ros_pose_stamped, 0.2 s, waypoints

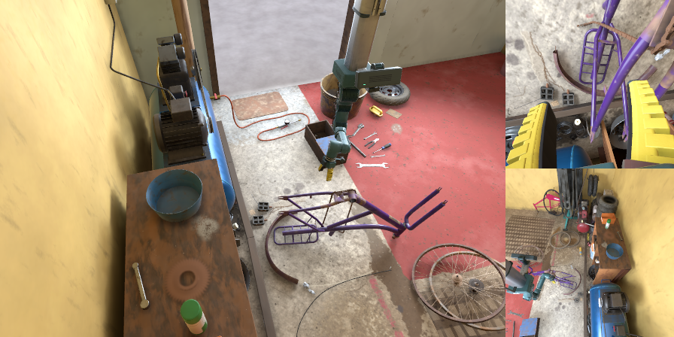R 231 -177 574, 11 -17 -98, 98 15 8, 77. Base. Camera 1461 -891 2196, -65 13 -75, 22 97 -3
pose: {position: {x: 0.2307, y: -0.1773, z: 0.5735}, orientation: {x: 0.651, y: 0.752, z: -0.030, w: 0.099}}
gripper: {position: 0.0772}
base: {forward: 0.0000, left: 0.0000, turn_left: 0.000}

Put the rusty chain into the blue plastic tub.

pose: {position: {x: 0.2393, y: -0.1664, z: 0.5875}, orientation: {x: 0.542, y: 0.831, z: -0.060, w: 0.111}}
gripper: {position: 0.0722}
